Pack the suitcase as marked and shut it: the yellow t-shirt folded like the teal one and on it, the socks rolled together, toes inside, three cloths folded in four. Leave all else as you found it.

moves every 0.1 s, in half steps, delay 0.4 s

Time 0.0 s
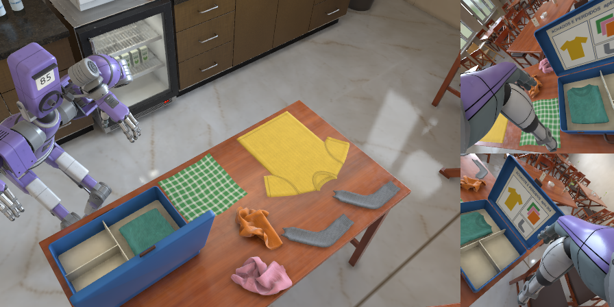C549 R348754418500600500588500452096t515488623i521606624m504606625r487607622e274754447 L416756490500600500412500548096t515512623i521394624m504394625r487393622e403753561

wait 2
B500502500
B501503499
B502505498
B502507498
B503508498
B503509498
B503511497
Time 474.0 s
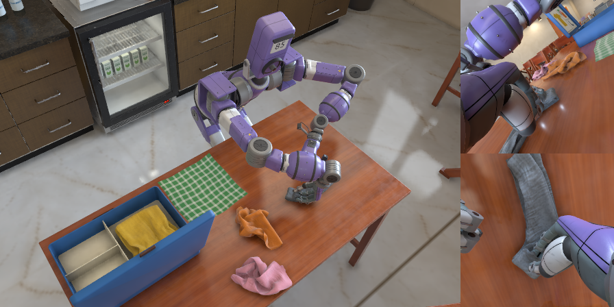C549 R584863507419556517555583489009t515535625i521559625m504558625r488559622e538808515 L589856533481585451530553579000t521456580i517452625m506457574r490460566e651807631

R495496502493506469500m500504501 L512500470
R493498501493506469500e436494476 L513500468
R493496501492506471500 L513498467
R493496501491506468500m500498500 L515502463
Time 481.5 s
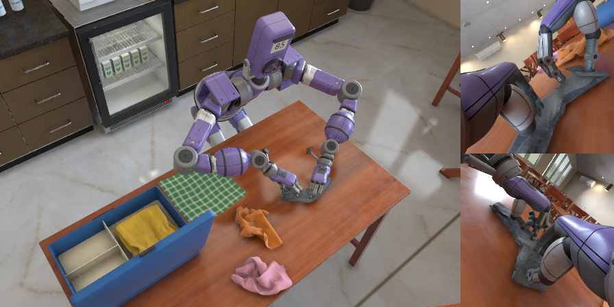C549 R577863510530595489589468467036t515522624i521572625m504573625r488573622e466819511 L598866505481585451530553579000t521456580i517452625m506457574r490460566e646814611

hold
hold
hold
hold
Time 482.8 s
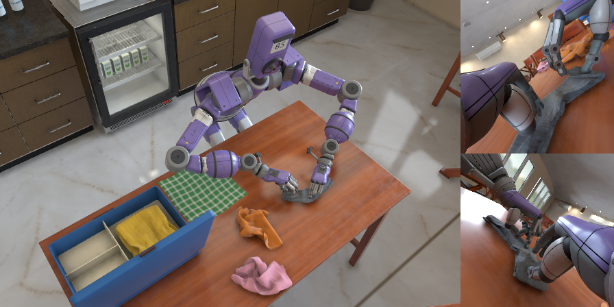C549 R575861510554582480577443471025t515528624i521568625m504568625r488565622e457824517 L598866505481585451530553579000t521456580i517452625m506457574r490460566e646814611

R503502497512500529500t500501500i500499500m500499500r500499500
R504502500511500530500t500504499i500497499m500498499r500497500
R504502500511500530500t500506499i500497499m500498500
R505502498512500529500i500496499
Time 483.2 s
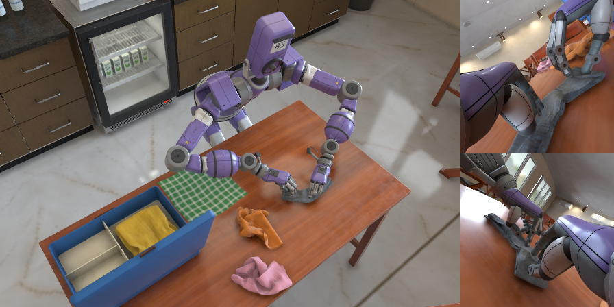C549 R575862510549585481580448470017t515531624i521563625m504563625r488561622e457823517 L598866505481585451530553579000t521456580i517452625m506457574r490460566e646814611

R505500498512500529500
R504502500512500529500m500498500r500499500
R504502500513500527500
R504502500515500528500t500499501i500500501m500499500r500498500
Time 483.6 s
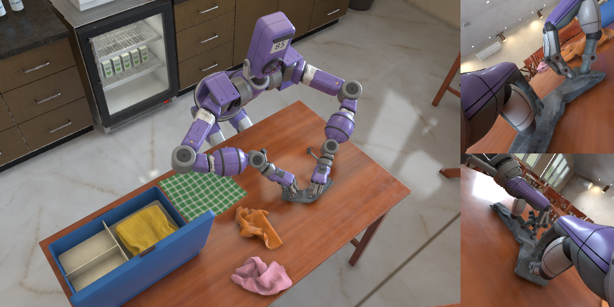C549 R575863510526596490590472466007t516538623i521559624m504561625r488558622e466817511 L598866505481585451530553579000t521456580i517452625m506457574r490460566e646814611

R504500500513500527500t500497501i500501501
R503500499508500516500
Rr500498500
hold
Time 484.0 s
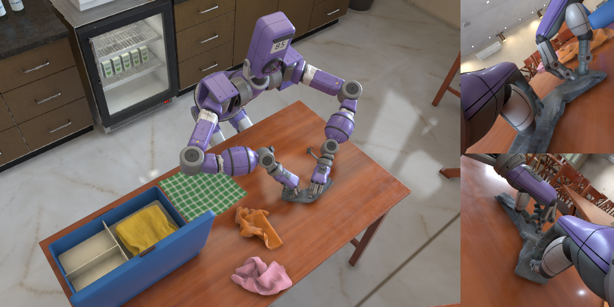C549 R575864510505600500593495465004t516539623i521557624m504559625r488556622e475814507 L598866505481585451530553579000t521456580i517452625m506457574r490460566e646814611

Rt500499500
R500500500499500502500t500498500i500501500
R500500500504500510500t500494501i500505501m500504501r499506501
R503498499510500519500t500487501i500513501m500512501r500512500e532482491
R503496499511500522500t500482501i500517500m500517500r500522500
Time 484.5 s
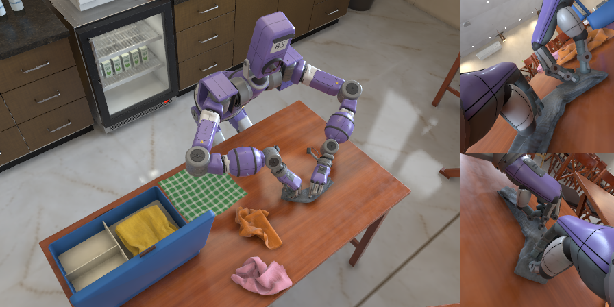C549 R575864510498600504593504465008t516536623i521558625m504560625r488554622e479813506 L598866505481585451530553579000t521456580i517452625m506457574r490460566e646814611

R499494502509500521500i500514500m500514500
R497496503505500515500r500513500
R496498500501500507500i500503500
R493498501
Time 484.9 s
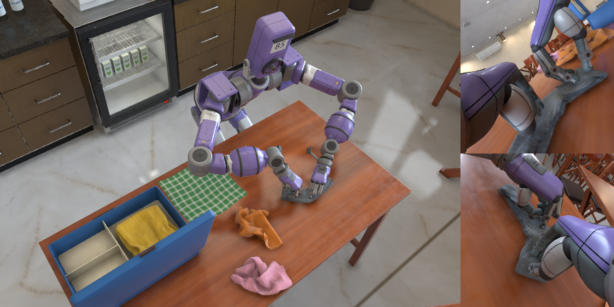C549 R575863510488599508593514465023t515528624i521566626m504566626r487562622e484810504 L598866505481585451530553579000t521456580i517452625m506457574r490460566e646814611

R492500503499500497500
R492500503496500490500
R490502503493500484500
R488504502493500480500
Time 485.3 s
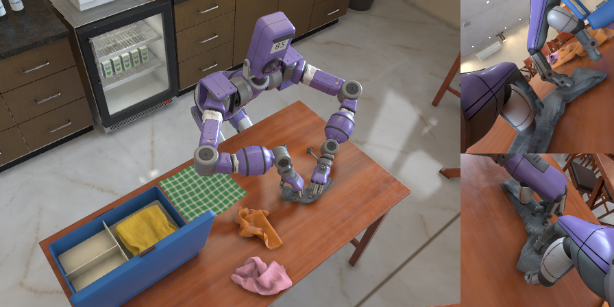C549 R574863511479597512591524466045t515517624i521577626m504577625r487578622e487809504 L598866505481585451530553579000t521456580i517452625m506457574r490460566e646814611

R490506504493500475500
R492506503490500472500
R493508501488500471500
R495508502491500475500
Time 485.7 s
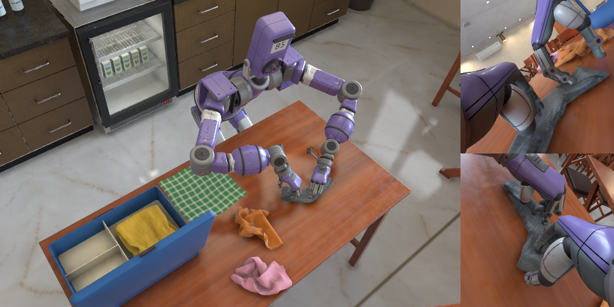C549 R572863511488599508593514465046t515516624i521577626m504577625r487578622e480811505 L598866505481585451530553579000t521456580i517452625m506457574r490460566e646814611

R497508503492500477500
R497506501494500483500
R497506501495500485500
hold
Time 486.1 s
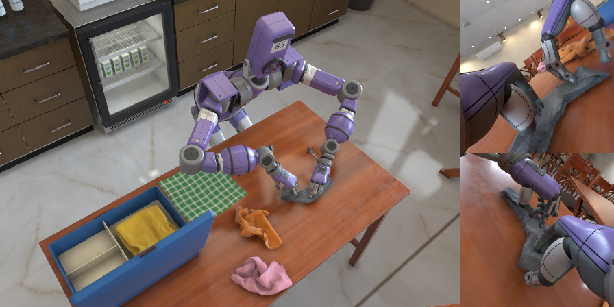C549 R572864512505600501593495465046t515516624i521577626m504577625r487578622e471813508 L598866505481585451530553579000t521456580i517452625m506457574r490460566e646814611

hold
hold
R503504499494500498500t500506500i500495500m500495500r500495500
R507504499491502496500
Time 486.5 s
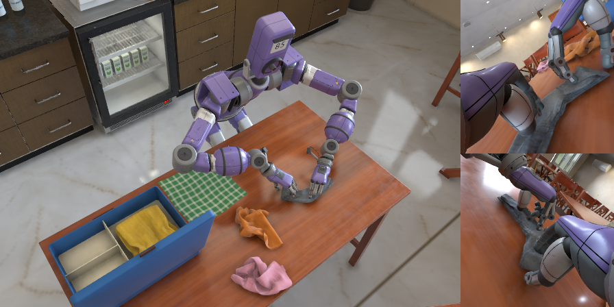C549 R571865512521598496592479466046t515516624i521577626m504577625r487578622e464816511 L598866506481585451530553579000t521456580i517452625m506457574r490460566e646814611

R507506499493502495500i500495500m500495500r500495500
R506504496495500491500t500505500i500494500m500495500r500494500
R504504495497500492500t500504500i500495500m500495500r500494500
R505506498497500492500t500504500i500494500m500495500r500494500
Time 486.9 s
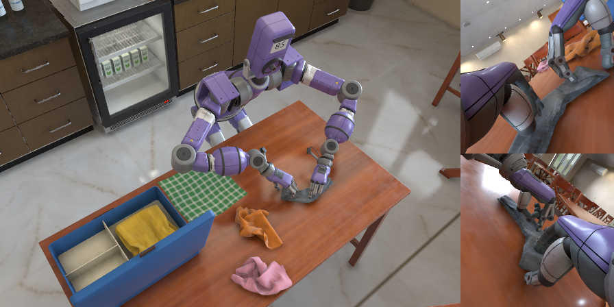C549 R572865512522597494591477466042t515518624i521575626m504575625r487576622e465817511 L598866506481585451530553579000t521456580i517452625m506457574r490460566e646814611

R505506498496500490500t500504500i500494500m500495500r500494500
R505506498496500488500t500504500i500494500m500495500r500494500
R506506496494502487500t500503500i500494500m500495500r500494500
R506506496494502487500t500503500i500494500m500495500r500494500
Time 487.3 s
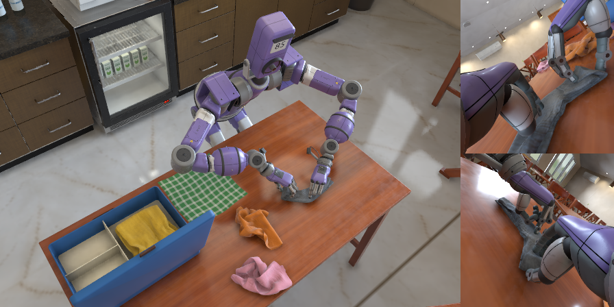C549 R573865511527596490590471467030t515524624i521568626m504569625r487569622e464818512 L598866506481585451530553579000t521456580i517452625m506457574r490460566e646814611

R503506499496500490500t500503501i500494500m500495500r500494500
R501506498499500493500i500494500m500495500r500494500
R501504498t500503501i500494500m500494500r500494500
Rt500505500i500493500m500494500r500494499
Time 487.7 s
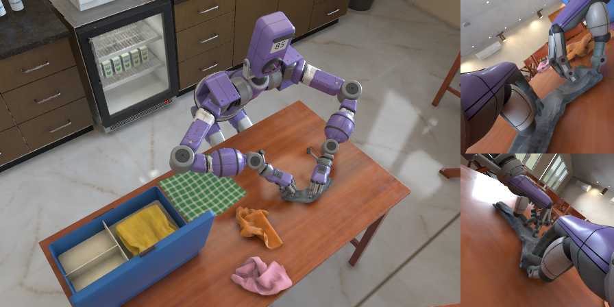C549 R575865511535593487587462467018t515529624i521561626m504563625r487562622e462821514 L598866506481585451530553579000t521456580i517452625m506457574r490460566e646814611

Rt500506500i500493499m500494500r500494499
Rt500506500i500492498m500494500r500494500
Rt500507499m500494499r500495500
Rt500502499i499496499m500493499
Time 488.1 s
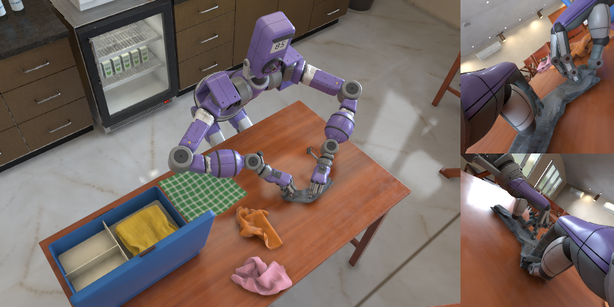C549 R575865511539591486585458468008t515533625i521555626m504557626r487555622e461821514 L598866506481585451530553579000t521456580i517452625m506457574r490460566e646814611

Rt500510497i499493497m500497498
Rt501514496i499490497m501496498
Rt501518495i499489496m501496497
hold
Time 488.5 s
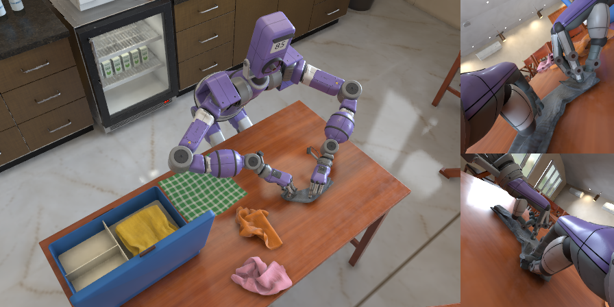C549 R575865511540591486585458468003t515535626i522552626m504551627r487548622e461821514 L598866506481585451530553579000t521456580i517452625m506457574r490460566e646814611

hold
R503496497503500510500 L503492508501500498500
R507490494506498517500 L507486516503500499500
R509484495507496525500e533466477 L511480522504500500500
R510482497510496530500e541462473 L509480525505500498500
R512480496511496532500e547466474 L508480527505498498500
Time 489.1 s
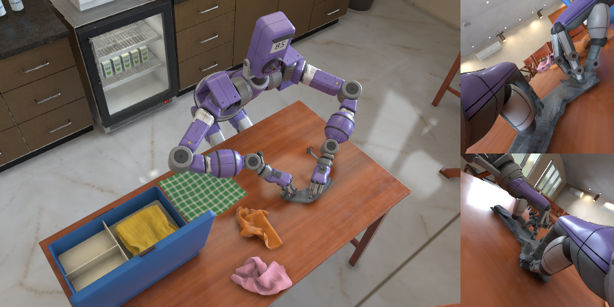C549 R575865511540591486585458468002t515535626i522552626m504552626r487547622e461821514 L598866506481585451530553579000t521456580i517452625m506457574r490460566e646814611

R512484496511494532500e550472477 L509482525
R515486495511492532500e554472479 L509484525503498499500
R515490495509492532500e561472482 L505488524504498500500
R517492496509492532500 L502488522503496499500
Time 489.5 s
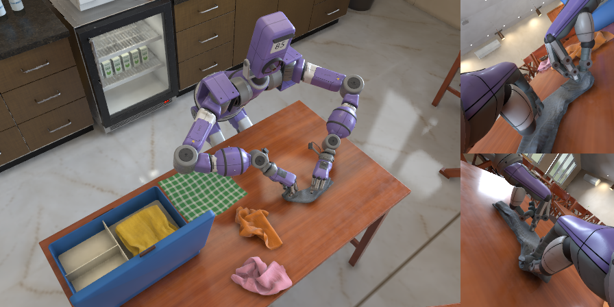C549 R576862510521598493592478468002t515535626i522551626m504552626r487547622e471814508 L600862511483587453530550581000t521456580i517452625m506457574r490460566e648805615

R517492496509492532500 L500490522503496499500
R517494496509492532500 L497492523
R517496496507490531500 L494492521503498499500
R517496496505488530500 L493494523503496499500
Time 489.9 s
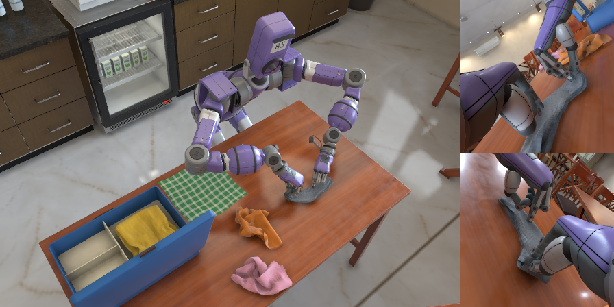C549 R578859509497600500596503473002t515535626i522551626m504551626r487547622e484808504 L602858516484588455529548583000t521456580i517452625m506457574r490460566e649800620

R519496497505486530500 L490492524e501490513
R521496496505486530500 L490494524500496500500e500490511
R519500497503488529500 L490496520500496500500e501496509
R519502497502486531500 L489500517502496501500
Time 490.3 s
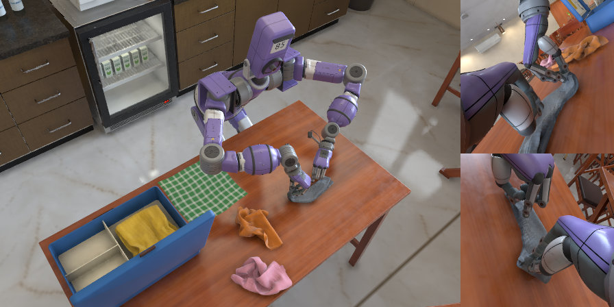C549 R581858509473596505594528481002t515534626i522551626m504551626r487547622e498804503 L601857521486589456527546584000t521456580i517452625m506457574r490460566e650798623

R519502495501484530500 L490498515502496501500
R519502495500482528500 L488500514501496498500
R517506496500482528500 L487500512500496500500
R519508497500482528500 L487500510500496500500
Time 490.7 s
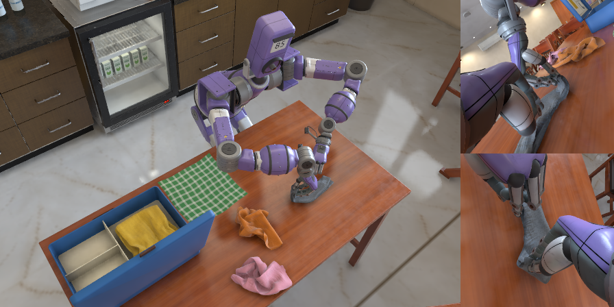C549 R584858508454588505588547490001t515534626i522551626m504551626r487547622e510802504 L599856526487589456525546585000t521456580i517452625m506457574r490460566e650797625

R520510497498482527500 L491500507500494500500
R522514500498478525500 L490502504500494500500
R522516505497476523500 L488502502500494500500
R521518506495480517500 L492502499500494500500
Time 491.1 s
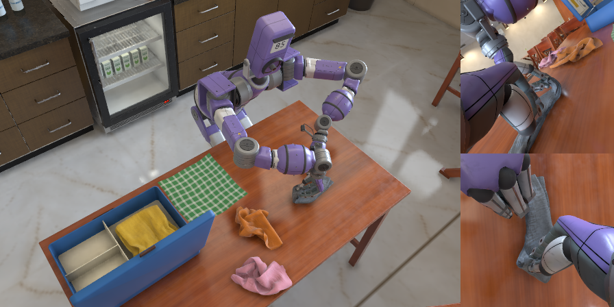C549 R587858507435576498576565501001t515534626i522551626m504550626r487547622e527801509 L596856529489589456522546586000t521456580i517452625m506457574r490460566e650797626

R517516507496486509500 L494502498500496500500
R509510504498492506500
hold
R500500500500500500500
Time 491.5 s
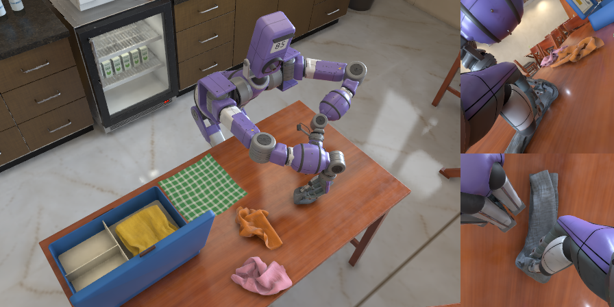C549 R591860506422562486560579512001t515534626i522550626m504550625r487547622e542803518 L594856530491589455518546587000t521456580i517452625m506457574r490460566e650799626

hold
hold
hold
hold
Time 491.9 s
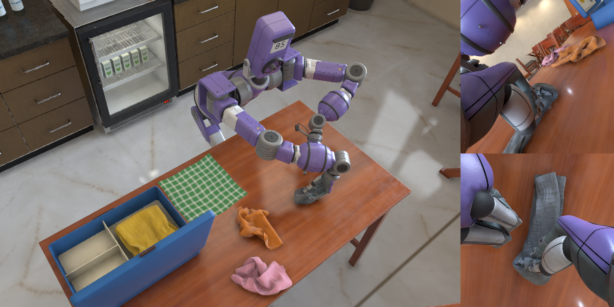C549 R593862507420557479555582514001t515535626i522550626m504550625r487547622e548805522 L593856529492589455517546587000t521456580i517452625m506457574r490460566e650799624

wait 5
R502498501503498488500
R502498501507496477500
R502498501509496473500
R505500504509496473500e458494470
R509500506507496473500
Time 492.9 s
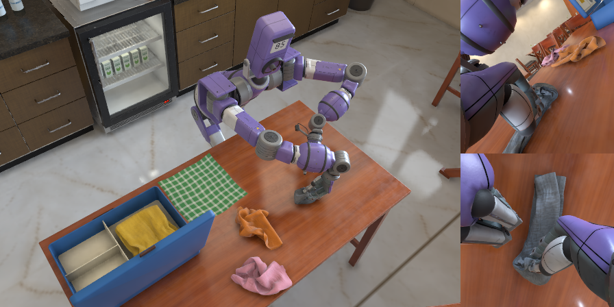C549 R593862507421557480555582514001t515535626i522550626m504550625r487547622e547805522 L593856529492589455517546587000t521456580i517452625m506457574r490460566e650799625

R507500503506496474500
R504500500504496484500
hold
hold
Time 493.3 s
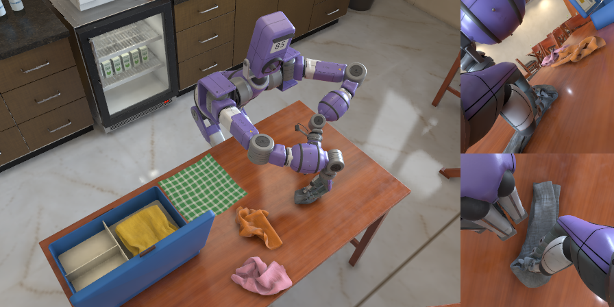C549 R595862508435574481571568521001t515535626i522551626m504550625r487547622e536803514 L593856529492589455517546587000t521456580i517452625m506457574r490460566e650799625

hold
R500500500504500489500
R500498500509500478500t501510496i499497498m500502499r500506501
R499498502508500475500t500497499i500510501m500511500r500513501
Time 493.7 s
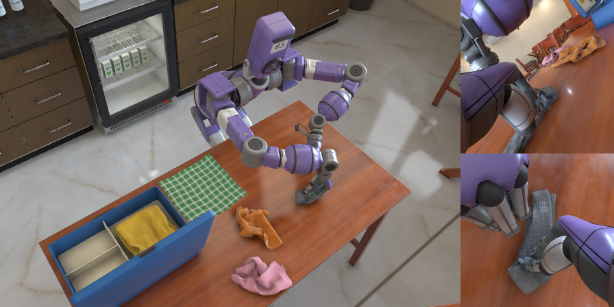C549 R596863508443580481576560524001t515535626i522551626m504550625r487547622e533804512 L594856530492589455517546587000t521456580i517452625m506457574r490460566e650799625

R499498502508498475500t500488499i499516500m500515500r500522501
R502498501509498473500t500486499i499519499m500519500r500517500
R502500501509498473500m500513500r501508499
R502500501509498473500t500495500i500507499m500507500r500506499
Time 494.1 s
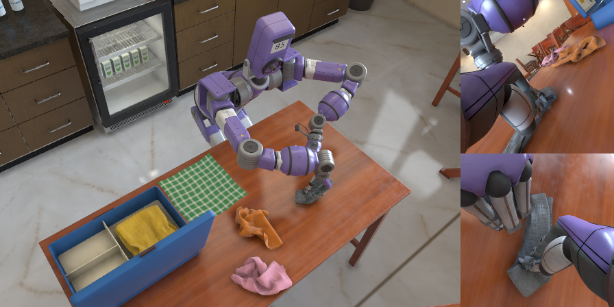C549 R597863508454587485583549526003t515536625i521554626m504554625r487552622e526806509 L593856529492589455517546587000t521456580i517452625m506457574r490460566e650799625

R502498501510496474500t500499500i500501500m500501500
R502498501510496474500e460514492
R500500500508498475500
R500498500509498473500
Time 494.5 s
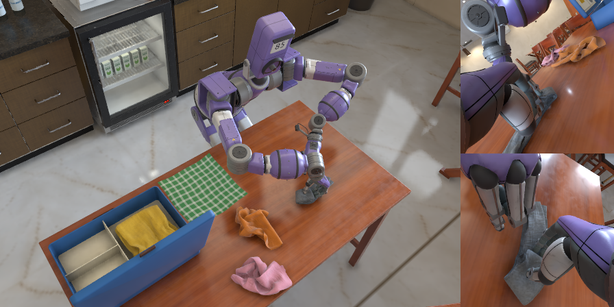C549 R598863509472596490591529530035t515522624i521572625m504572625r488568622e516809506 L593856529492589455517546587000t521456580i517452625m506457574r490460566e650799625

R499498502512496470500
R499496502512496470500
R498496499512498470500
R496496499511498472500
